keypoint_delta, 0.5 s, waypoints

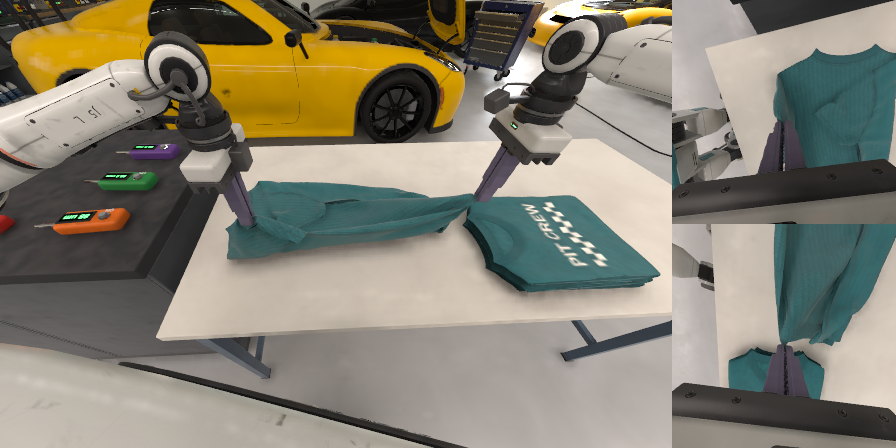R 322 326 371, 0 100 0, 2 0 100, 2. L -183 336 313, 0 100 0, 2 0 100, 4. Base. Head 11 49. Camera 509, 0 75 66, 100 0 0

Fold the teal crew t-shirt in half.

R499486513503500495503500504 L501490524501501506500501497
